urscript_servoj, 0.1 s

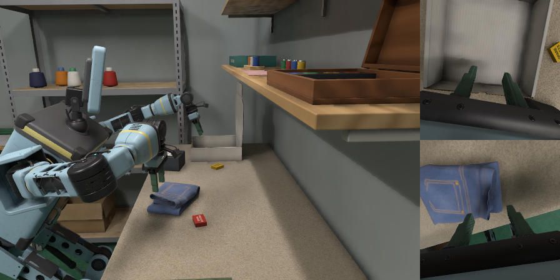R joints 141 37 -85 110 -73 93 -95, 474 -127 114, 1 10 -100, -19 -98 -10, 60. L joints 139 65 -84 67 90 -88 -1, 617 547 134, 34 -5 -94, -7 -100 3, 47. Torso joints 256. Base. Camera 650 -1147 561, 1 96 -27, 100 -2 -1
servoj([2.4572, 0.6521, -1.4838, 1.9185, -1.2770, 1.6298, -1.6548]) # right
rq_move(115) # right
servoj([2.4295, 1.1316, -1.4686, 1.1778, 1.5759, -1.5401, -0.0160]) # left
rq_move(145) # left
set_torso([0.256])
set_base([0.000, 0.000, 0.0000])

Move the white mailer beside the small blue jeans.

servoj([2.4201, 1.1224, -1.4733, 1.0214, 1.5708, -1.4775, -0.1441]) # left
rq_move(151) # left
set_base([0.000, 0.000, -0.0002])
